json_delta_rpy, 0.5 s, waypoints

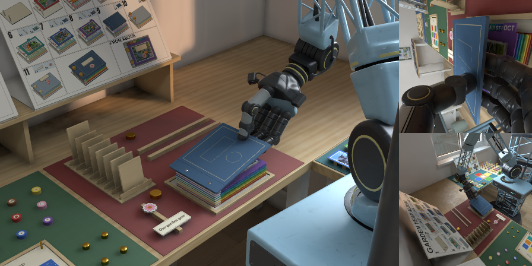R 469 -35 100, -5 87 -49, 3 -48 -87, 0, tips 0 4 169, 30 24 176, 0 24 177, -30 24 177. Camera -335 735 747, 68 -54 -50, -62 -78 0

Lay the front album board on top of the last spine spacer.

{"arm": {"position": {"x": -0.6, "y": -1.5, "z": -9.3}, "rotation": {"roll": 1.6, "pitch": 0.1, "yaw": 0.0}, "thumb": {"thumb_x": 0.0, "thumb_y": 12.6, "thumb_z": -7.1}, "index": {"index_x": 0.0, "index_y": -12.9, "index_z": -4.6}, "middle": {"middle_x": 0.0, "middle_y": -12.9, "middle_z": -4.9}, "ring": {"ring_x": 0.0, "ring_y": -13.0, "ring_z": -4.8}}}
